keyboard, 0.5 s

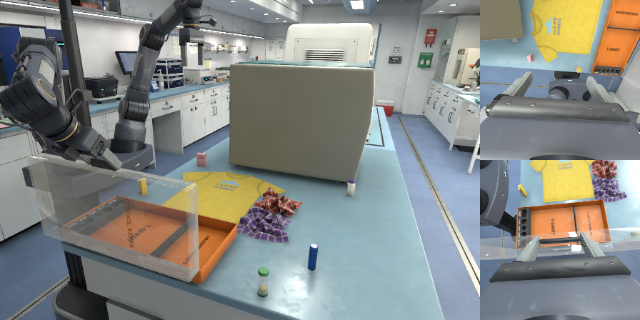R -335 263 693, 25 77 60, 93 0 -38, 80. L -183 48 1235, 0 100 0, -38 0 -92, 110. Base. Camera 579, 1 34 94, 100 -2 0

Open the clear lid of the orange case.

R> a3 f1 s8 i2 x14
